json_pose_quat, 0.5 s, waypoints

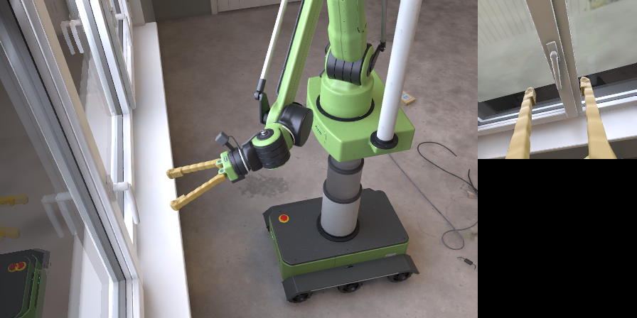R 667 480 1184, 96 3 -28, 1 -100 -7, 96. Camera 602 1270 2032, -9 -71 -70, -98 18 -6
{"arm": {"position": [0.667, 0.480, 1.184], "rotation": [0.033, -0.801, 0.016, -0.598], "gripper": 0.096}}

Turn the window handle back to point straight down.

{"done": true}
